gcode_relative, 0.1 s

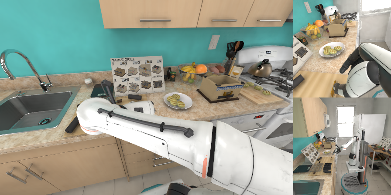R 441 36 120, 68 -13 -72, -17 -99 2, 19, tips 21 38 177, 22 94 178, 9 62 106, -14 58 94, -30 55 85. Base. Camera 24 132 505, 78 -23 -58, -29 -96 0

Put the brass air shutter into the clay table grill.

G91 G1 X-6.5 Y5.9 Z-7.9 A0.0 B-0.3 C-0.3 S19.1
